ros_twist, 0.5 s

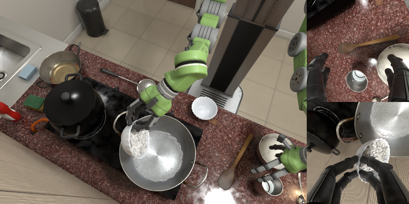R 802 -232 338, 57 -41 -71, 29 91 -29, 0, tips 19 -4 146, 18 9 146, -18 8 146, -18 -5 145. L 668 237 163, 11 -32 -94, -90 38 -24, 126, tips 18 74 147, 18 -74 147, -18 -74 147, -18 74 147. Camera 975 -65 925, -40 -22 -89, -46 89 -2

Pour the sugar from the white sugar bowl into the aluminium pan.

right_twist: {linear: {x: -0.019, y: 0.052, z: 0.010}, angular: {x: -0.54, y: -0.19, z: 0.00}}
right_gripper: {position: 0.000}
right_thumb: {thumb_x: 0.000, thumb_y: 0.000, thumb_z: 0.000}
right_index: {index_x: 0.000, index_y: 0.000, index_z: 0.002}
right_middle: {middle_x: 0.000, middle_y: 0.000, middle_z: 0.000}
right_ring: {ring_x: 0.000, ring_y: 0.000, ring_z: 0.000}
left_twist: {linear: {x: 0.000, y: 0.001, z: 0.000}, angular: {x: 0.00, y: 0.00, z: 0.00}}
left_gripper: {position: 0.126}
left_thumb: {thumb_x: 0.000, thumb_y: 0.000, thumb_z: 0.000}
left_index: {index_x: 0.000, index_y: 0.000, index_z: 0.000}
left_middle: {middle_x: 0.000, middle_y: 0.000, middle_z: 0.000}
left_ring: {ring_x: 0.000, ring_y: 0.000, ring_z: 0.000}
